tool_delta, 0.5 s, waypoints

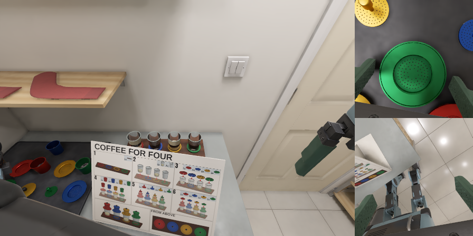R 255 206 102, 0 100 0, 92 0 -39, 110. L -717 601 266, -21 96 -21, -70 0 71, 104. Base. Head 15 40. Camera 620, 0 64 77, 100 0 0

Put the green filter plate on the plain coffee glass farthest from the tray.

R500500500 L500500500500500500473 B500500500 E499500
